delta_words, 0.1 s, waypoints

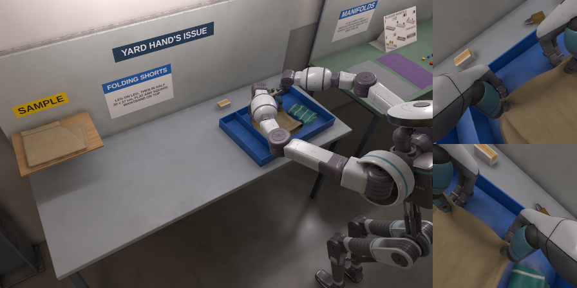R 450 1463 1695, 26 90 -34, -58 43 70, 3, tips 20 46 153, 25 69 154, 6 70 153. L 300 1460 1597, 25 91 -35, 48 -42 -77, 4, tips 23 -47 152, 31 -71 154, 6 -71 153. Base. Camera 2328, 2 73 68, 100 -2 0

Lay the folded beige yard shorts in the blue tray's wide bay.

R down 2 away 1 tipaway 1 tipleft 1 close 3t506533486i504478491m501491496 L down 1 away 3 tipaway 1 close 4t503470487i498520492m501508496 B500500500
